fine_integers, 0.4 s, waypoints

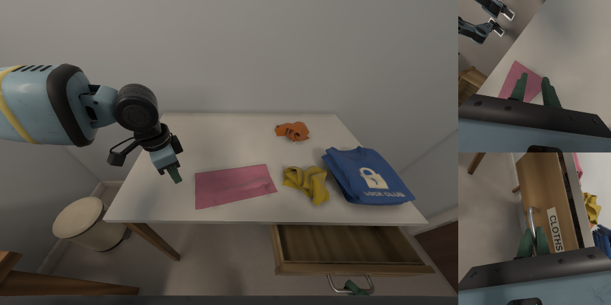R 225 -334 730, 77 49 -40, 46 0 89, 10. L 461 153 937, -1 -9 -100, 86 50 -5, 30. Base. Head 0 46. Camera 202 0 1292, 70 0 -72, 0 -100 0
22543,-33436,72970,13731,18929,14197,979,46074,15310,93747,15494,26908,-1268,2977,0,0,0,1,8007

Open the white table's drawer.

18878,-33519,72978,13781,18983,14180,4,46010,15317,93784,15491,26902,-1260,2977,6,-17,0,-13,8013
